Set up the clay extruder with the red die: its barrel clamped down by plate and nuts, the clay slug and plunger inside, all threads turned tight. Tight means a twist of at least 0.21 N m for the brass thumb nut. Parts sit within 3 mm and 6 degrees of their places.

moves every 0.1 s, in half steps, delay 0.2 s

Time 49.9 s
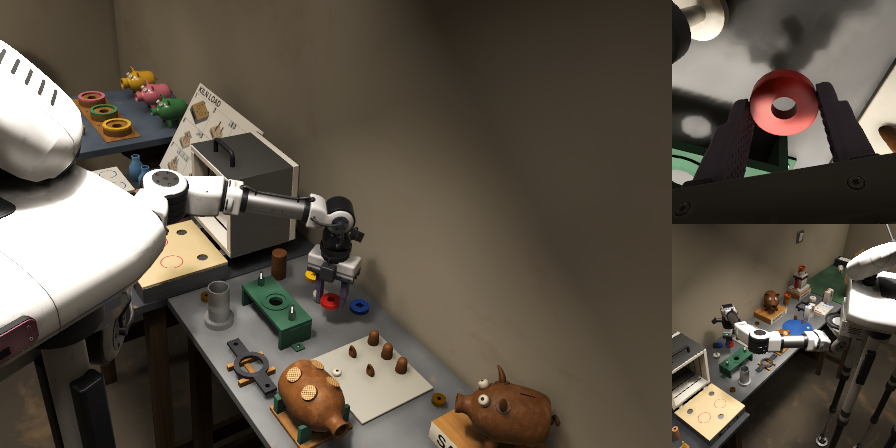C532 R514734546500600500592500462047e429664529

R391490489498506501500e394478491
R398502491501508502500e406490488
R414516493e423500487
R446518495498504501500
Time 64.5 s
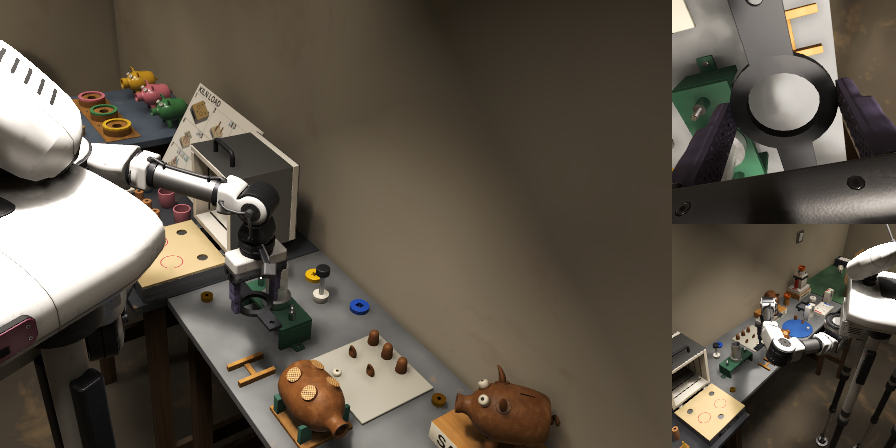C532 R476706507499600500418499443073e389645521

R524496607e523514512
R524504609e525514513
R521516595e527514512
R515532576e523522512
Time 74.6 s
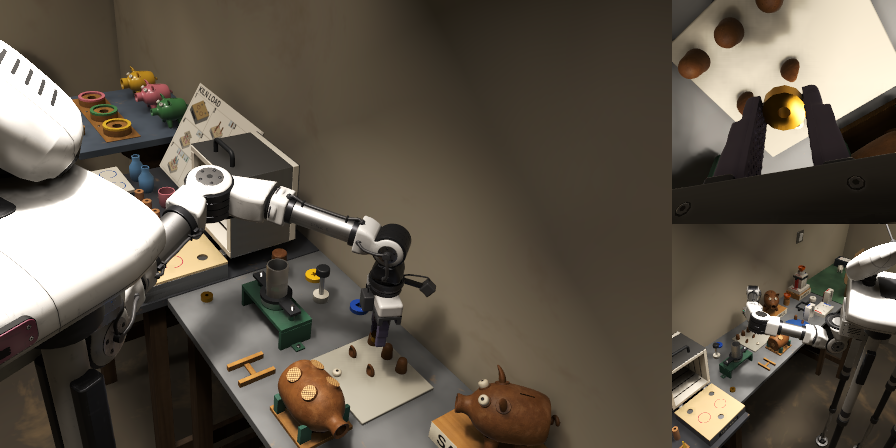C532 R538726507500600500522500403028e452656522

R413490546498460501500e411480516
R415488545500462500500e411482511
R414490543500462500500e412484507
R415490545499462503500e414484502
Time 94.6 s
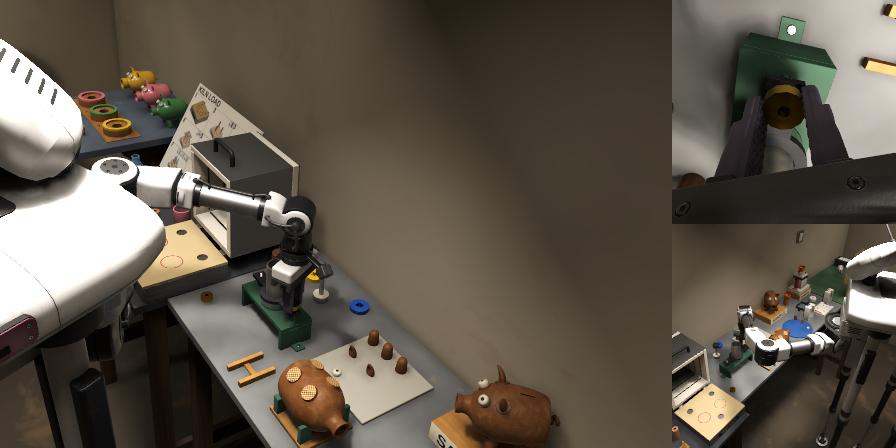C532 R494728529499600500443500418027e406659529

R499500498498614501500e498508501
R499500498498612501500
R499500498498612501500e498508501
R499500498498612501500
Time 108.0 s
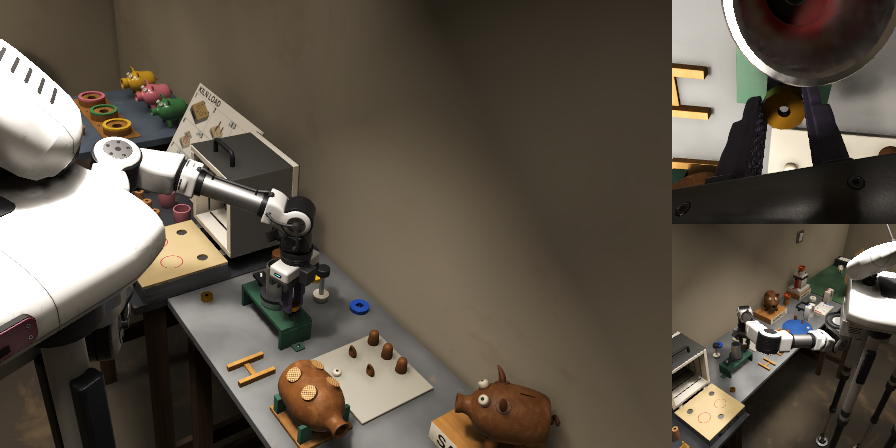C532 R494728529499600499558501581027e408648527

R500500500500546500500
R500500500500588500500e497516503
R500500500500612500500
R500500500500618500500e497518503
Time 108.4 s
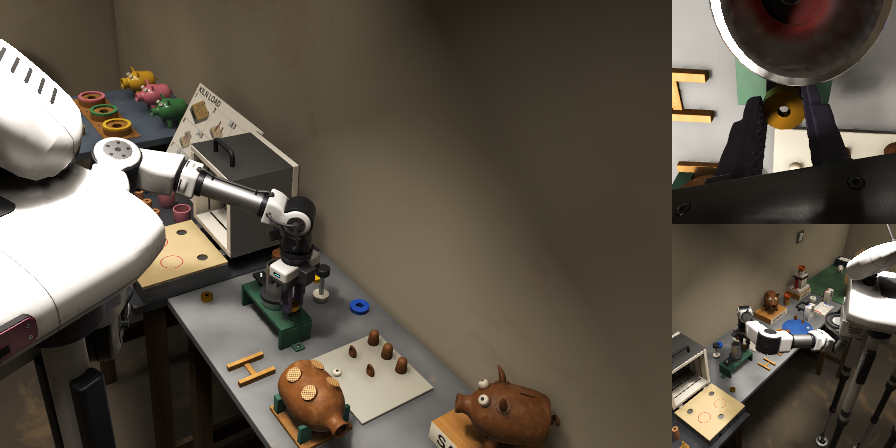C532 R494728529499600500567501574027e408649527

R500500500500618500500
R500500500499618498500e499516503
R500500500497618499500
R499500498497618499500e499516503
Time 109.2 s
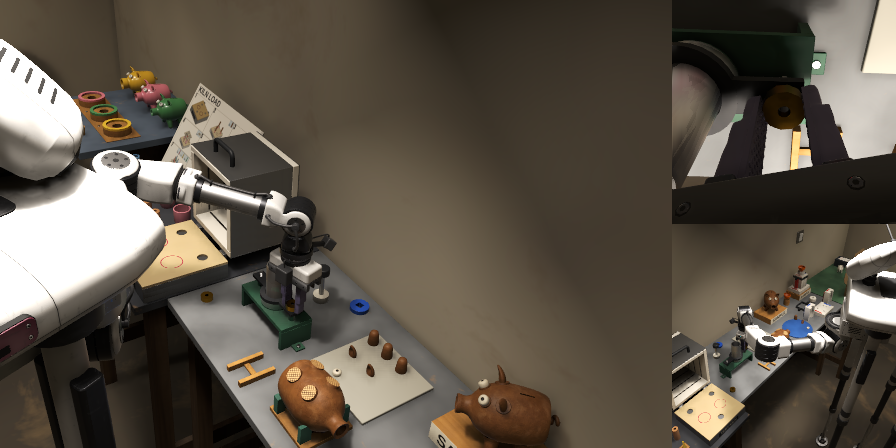C532 R495728529499600500570500429027e406656528

R500500500497618499500
R500500500497618499500e496514502
R500500500497618499500
R500500500498618501500e498506501
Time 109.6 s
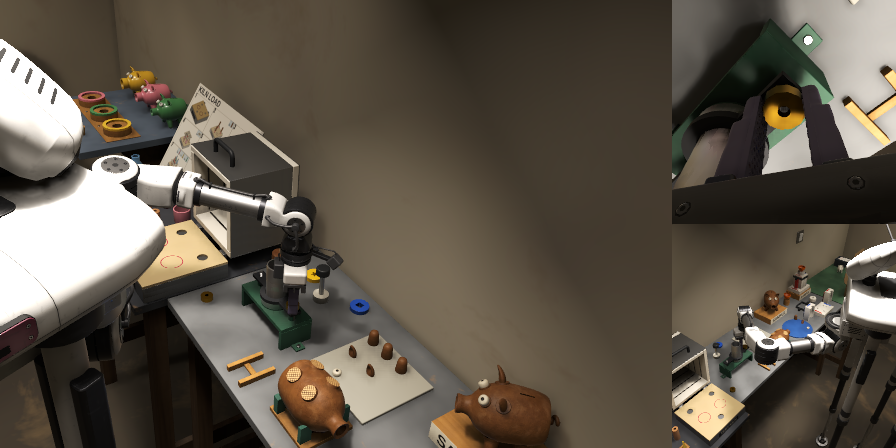C532 R495728529499600500494500400027e406659529

R500500500498618501500
R500502500498618501500e498508501
R498502501498618501500
R500502500498612501500e498506501
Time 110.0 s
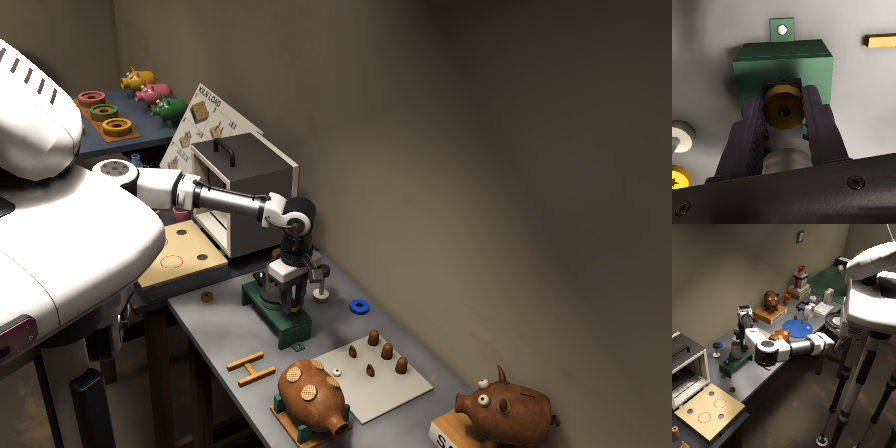C532 R495728529499600500423499437027e406661529

R500502500498574501500
hold
R499502498500510500500
hold
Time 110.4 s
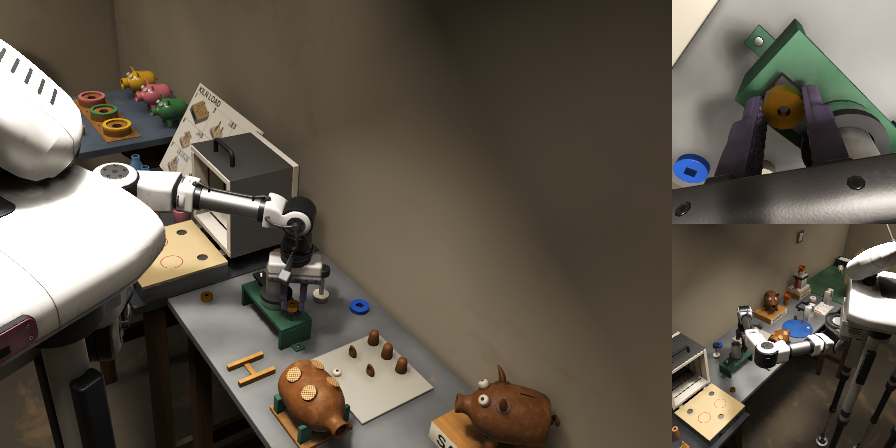C532 R494728529499600499400499501028e406662529

hold
R499500498500504500517
hold
hold
hold
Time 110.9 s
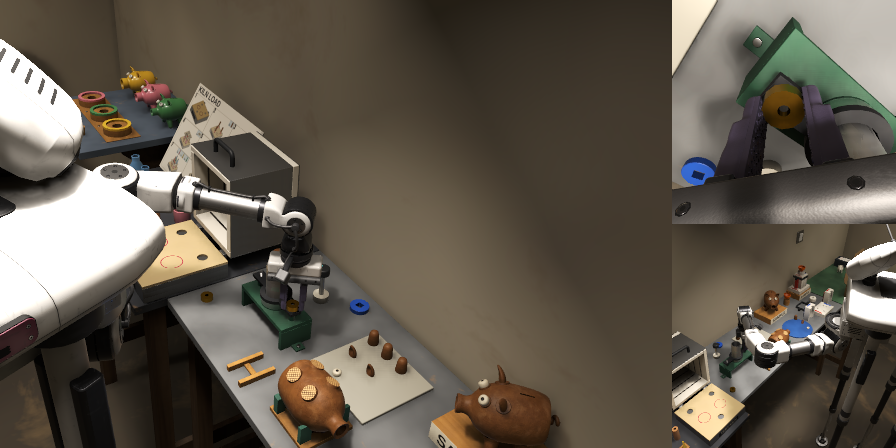C532 R494728529499600500400499504028e406662529

hold
hold
hold
hold
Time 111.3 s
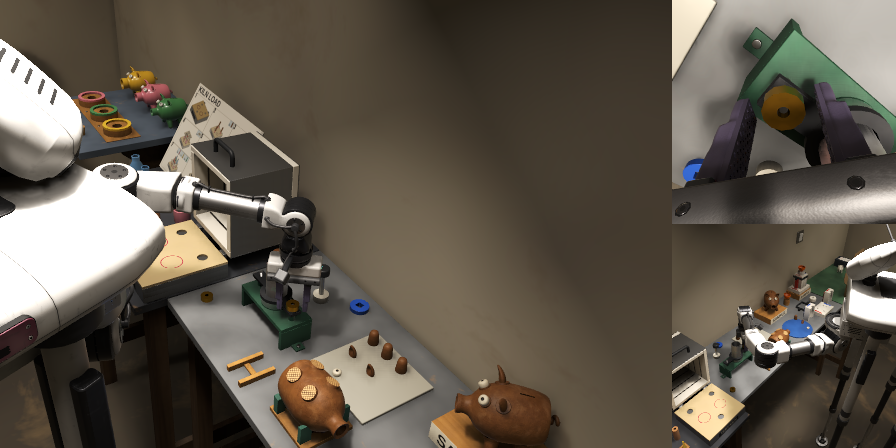C532 R494728529499600500400499505045e405662529

R500464500500496500500
R500428500500492500504
R493400505500484500500e494448492
R484400509498478501500e486444488
R460418523500476500500e461456484
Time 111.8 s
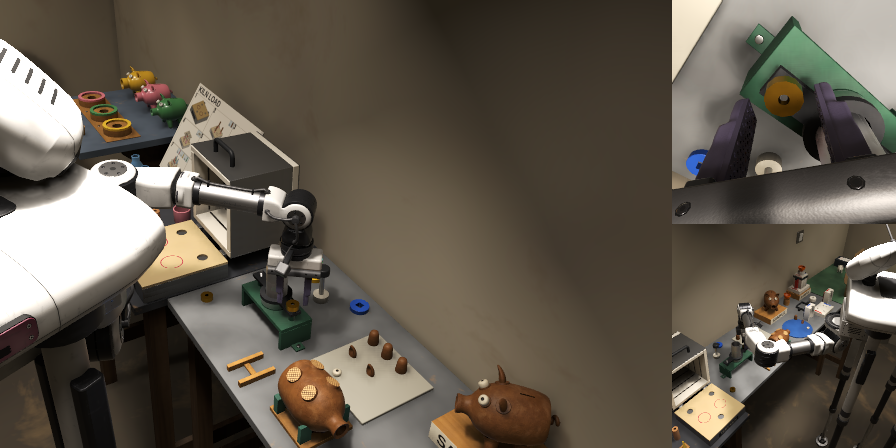C532 R494722529499600500400499502045e405659529

R433446537500476500500e438474481
R412480548500474500500e421490477
R407502552498474501500e418502476
R405518553500476500500e422512474
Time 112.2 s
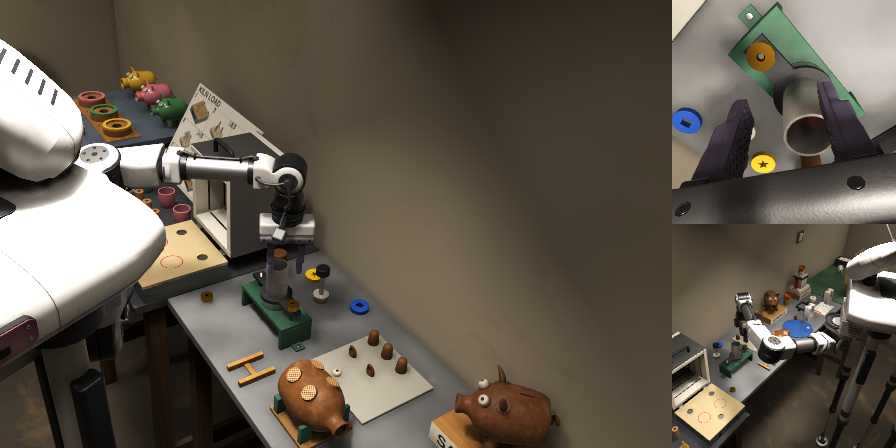C532 R487705533499600500401499487049e398651526

R405520553501476502500e425512471
R404520551501476502500e430510469
R405520553500476500500e435516469
R407528552500476500500e439518469
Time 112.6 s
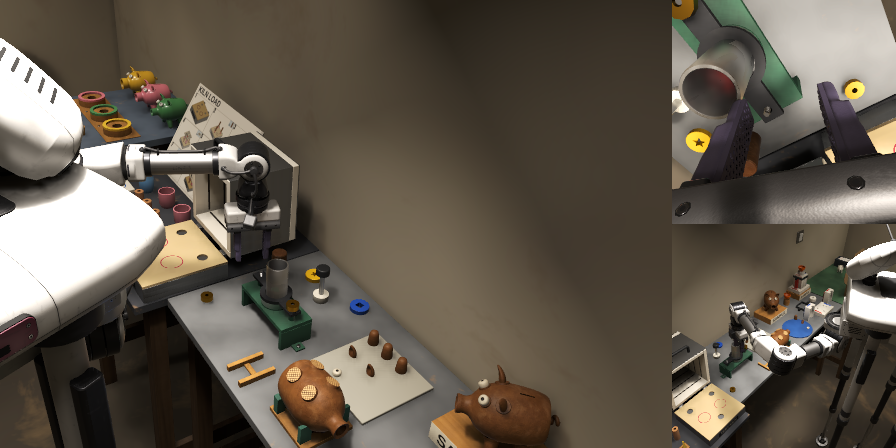C532 R468707543499600499405499469049e382652520

R412540548500474500500e449520472
R429562539501474502500e461530480
R449584528501476502500e473540488
R472600516501476502500e485544495
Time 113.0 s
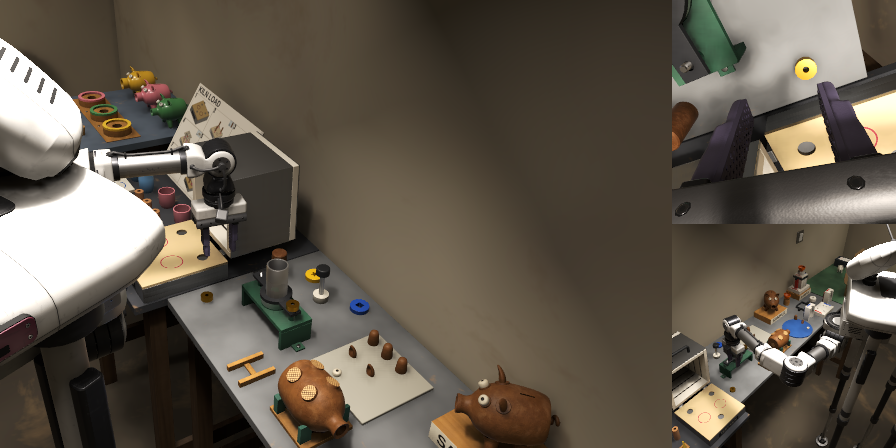C532 R449713554500600499412499453049e369656514

R488604507500476500500e494546500
R499594503500478500500
R500580500500482500500
R500548500
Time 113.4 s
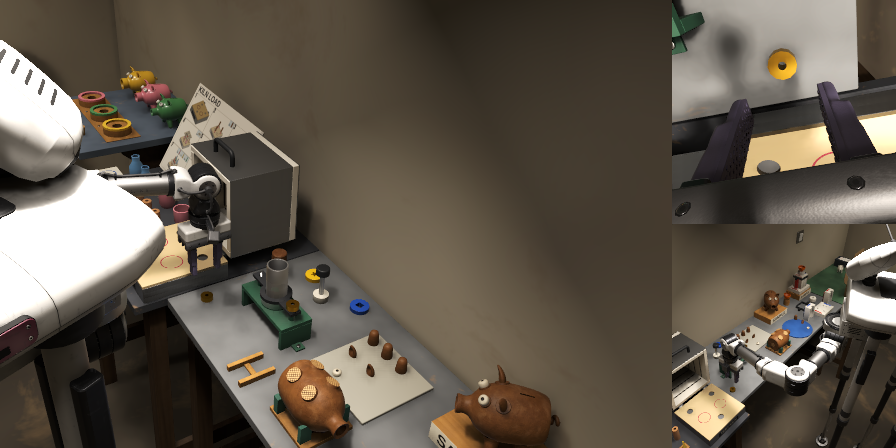C532 R442731558499600499421499439049e365664513

R500518500503496501500
hold
R502498499500500500500
hold
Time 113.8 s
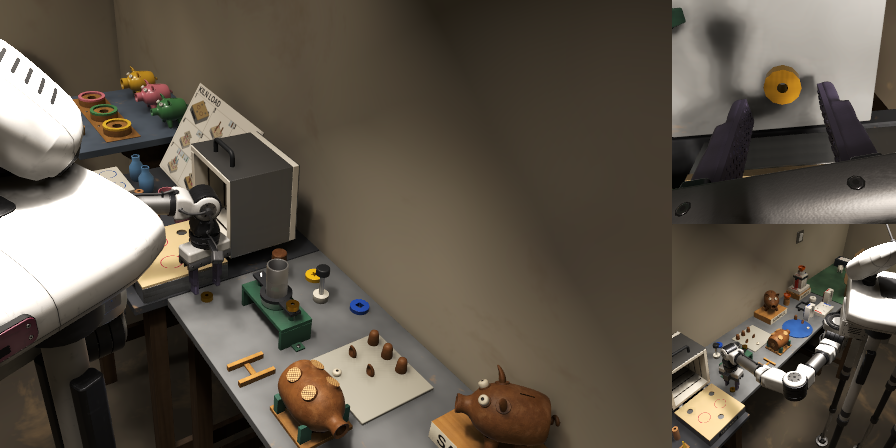C532 R442742558499600499427499432049e366670513

R500500500
hold
hold
R502516499
R501532497
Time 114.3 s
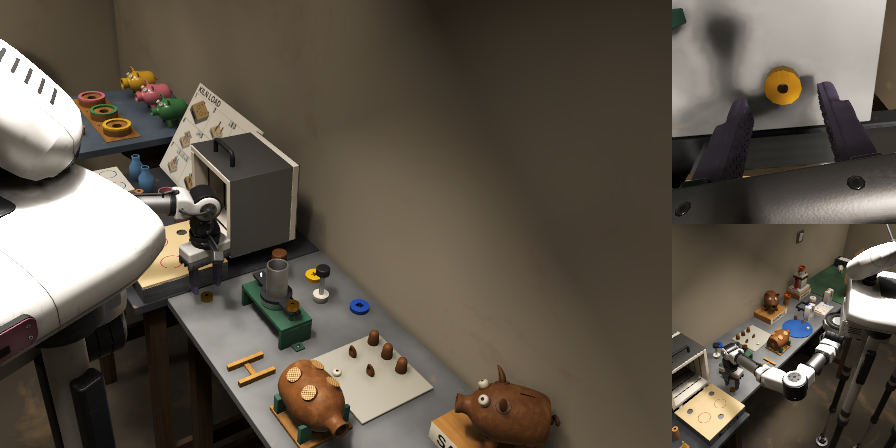C532 R442742558499600499427499432049e366670513

R501540497
R502536499
R502522499
R500508500502500499500
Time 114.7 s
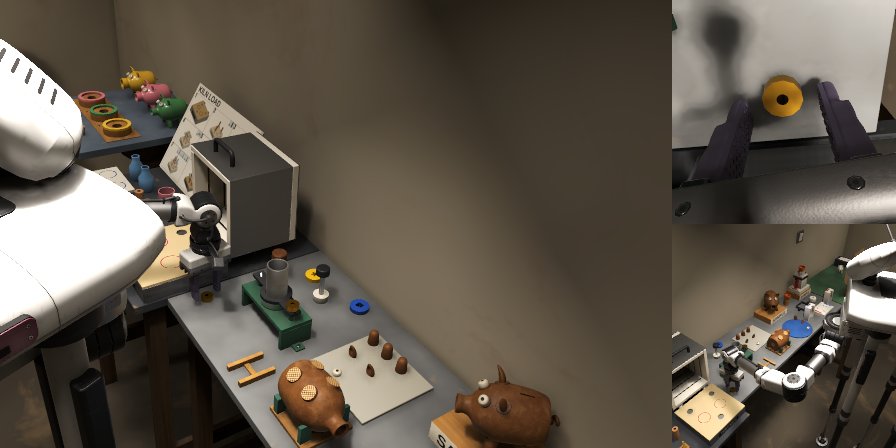C532 R442747557499600499427499432049e366673513

hold
hold
R500500500500500500460
R500500500500500500460
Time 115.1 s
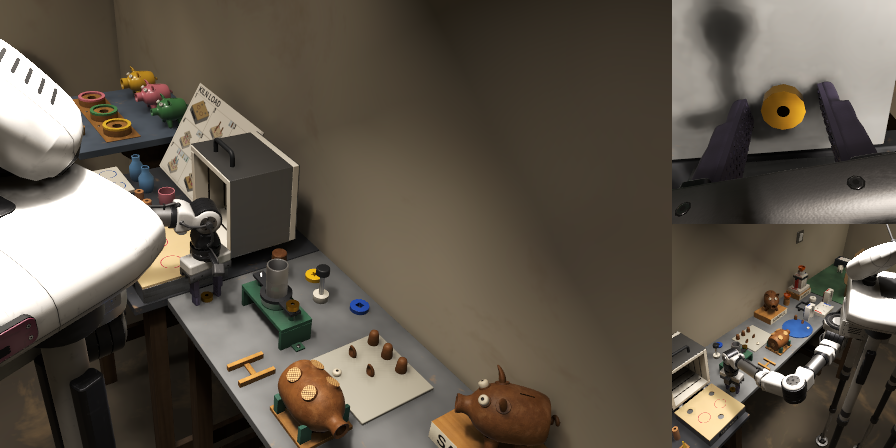C532 R442750557499600500427499432049e366675513

R500500500500500500460
hold
R500500500500500500460
R500500500500500500471
R500494500
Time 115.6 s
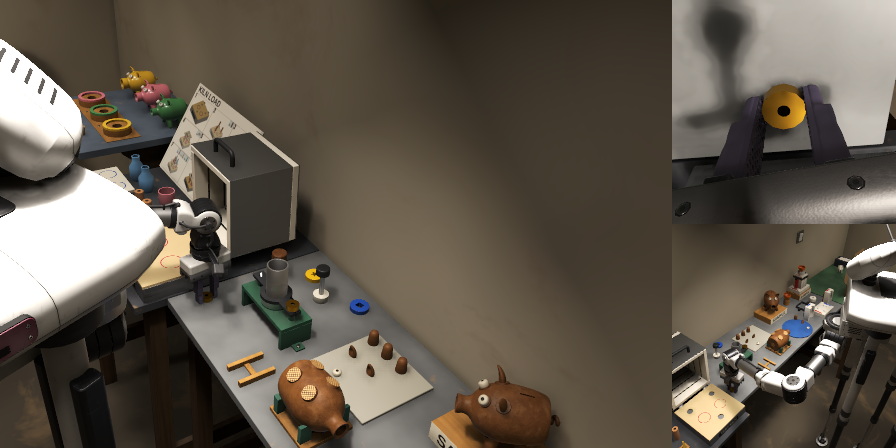C532 R442750557500600500427499432029e366675513

R504468500500494500500e503480503
R512438502500486500500e504464505
R524424501500474500500
R536426498500466500500
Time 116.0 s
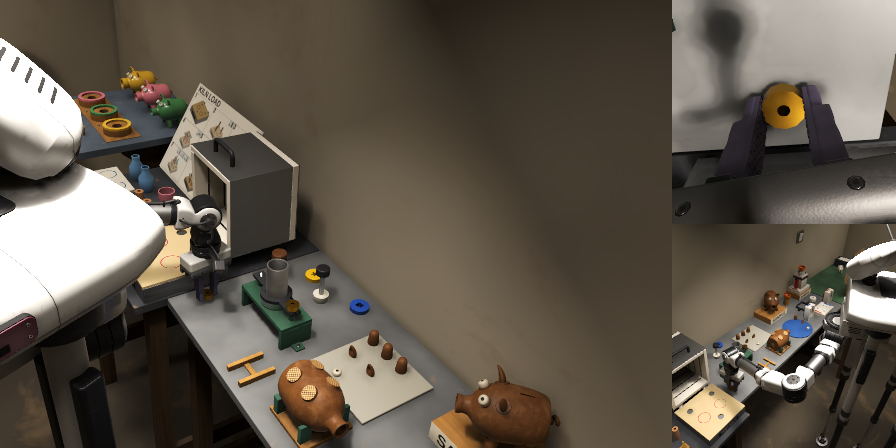C532 R443746557500600500428499430027e366674513

R548434499498462501500e535466522
R558442499498462501500e543466525
R565450501500462500500e550468527
R570456501500462500500
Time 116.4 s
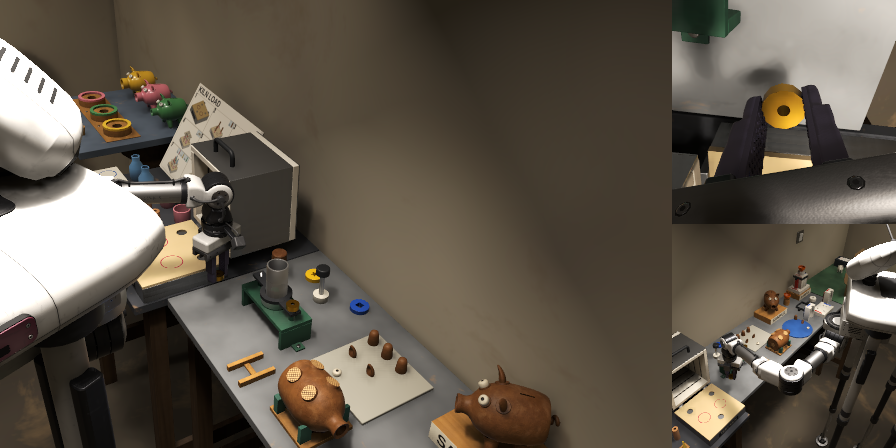C532 R450732557499600499447499415027e370666516

R574460499500462500500
R574466499500462500500
R567486500500464500500
R556506500500460500500
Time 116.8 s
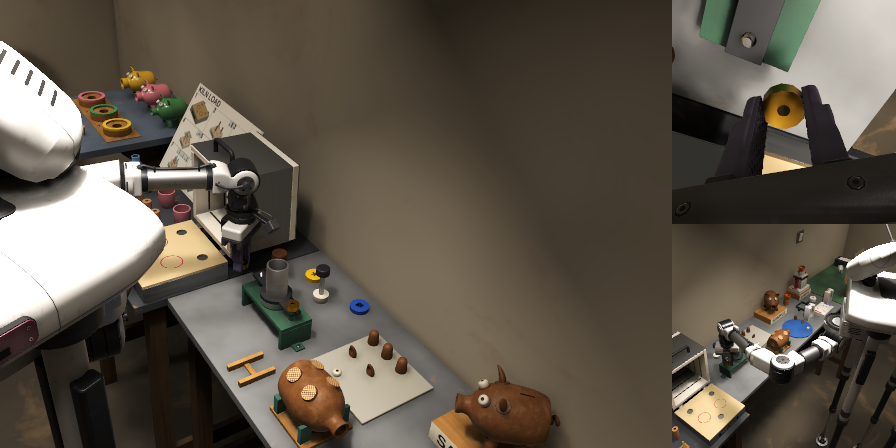C532 R465723557499600499471499404027e381661522

R533512501500434500500e528496510
R513506501502406499500e512490503
R500500500503390501500e502486499
R499500498500388500500
